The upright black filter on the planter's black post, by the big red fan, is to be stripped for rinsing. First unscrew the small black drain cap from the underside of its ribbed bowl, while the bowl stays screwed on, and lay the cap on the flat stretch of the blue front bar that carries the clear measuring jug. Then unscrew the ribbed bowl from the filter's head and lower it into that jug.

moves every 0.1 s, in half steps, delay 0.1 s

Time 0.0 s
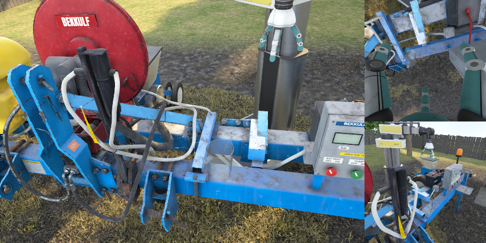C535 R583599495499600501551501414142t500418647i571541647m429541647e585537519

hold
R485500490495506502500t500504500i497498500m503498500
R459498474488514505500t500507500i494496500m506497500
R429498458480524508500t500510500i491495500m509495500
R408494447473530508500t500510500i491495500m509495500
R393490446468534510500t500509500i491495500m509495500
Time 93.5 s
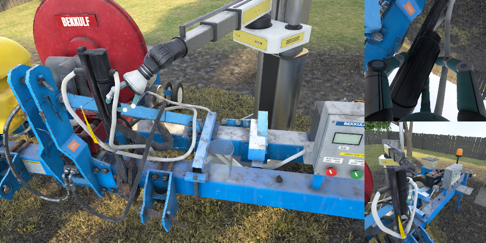C535 R426626467420553471534501406058t500453647i525517645m470518646e489593508

R498502487500560500500
R498502490500550500500t500519496i496487497m509487496
R499502493498534499500
R500502496498518499500i498487497
hold
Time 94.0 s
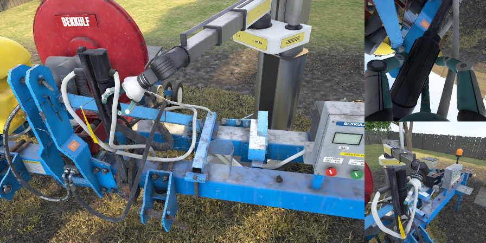C535 R425626466415553506493500400059t500453647i525517645m470518646e490593485

R504502497500502500500i498486498m508486496
hold
Rt500510498i498495499m504494498
Rt500501500i500500499m501500500
R504502497500500500500t500499500i501500500m499500500
Ri502500500
R502500496500498500500t500499500i502501500m500499500
Rt500499500i502501500m500500499
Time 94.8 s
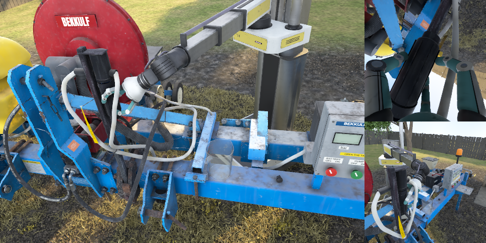C535 R425626466415553506493500400062t500451647i526518645m468519646e490593485

R503498499502490501500t500495500i505503500m496502500
R504498502502476501500t500491500i512506501m488507500
R505498507502460501500t500487500i518508502m482510500
R505498512500448500500i518508502m480511500
R504498514500440500500t500496500m491505500
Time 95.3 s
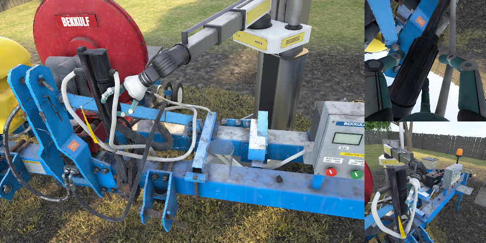C535 R426626466416553488514500401089t500440647i539524646m456526646e491593498

R502498513499438502500t500501500i507503500m498501500
R501498512499440502500t500503500
R498498512500444500500t500503500
R499500511500448500500t500503500m501499500
R497500510500450500500t500503500
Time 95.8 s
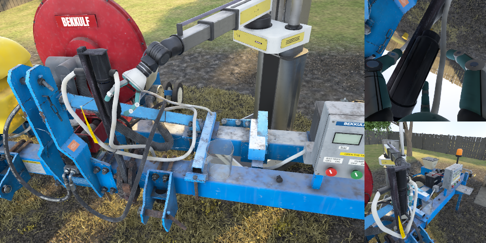C535 R427626468433553447562500422100t500441647i549528647m450529646e483593522

R497498510500450500500
R498498508500454500500
R497498505500462500500
R499498502500476500500
hold
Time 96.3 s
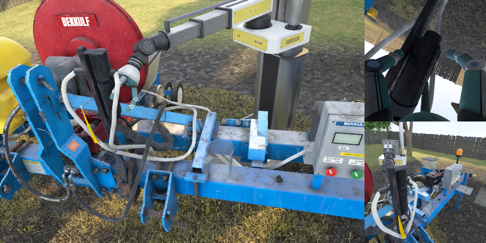C535 R427626470457553427586500449098t500443647i549528647m450529646e472593532

R503500499500498500500
hold
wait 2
Rt500503500i497499500m504498500
Rt500506500i494497500m507496500
R500500500500502500500t500509500i491495500m509495500
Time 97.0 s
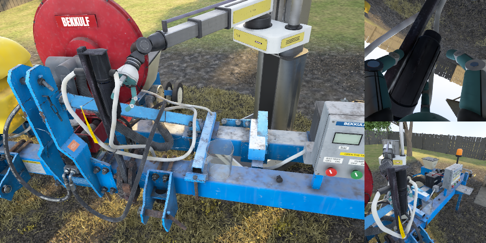C535 R427626470460553425588500453097t500443647i549528647m451528646e470593533

Rt500510500i490494500m510494500
Rt500509500i490494500m510494500
R499500497500502500500t500509500i490494500m510494500
Rt500511500i496497500m504498500
R502500496500506500500t500512500i495497500m499500500
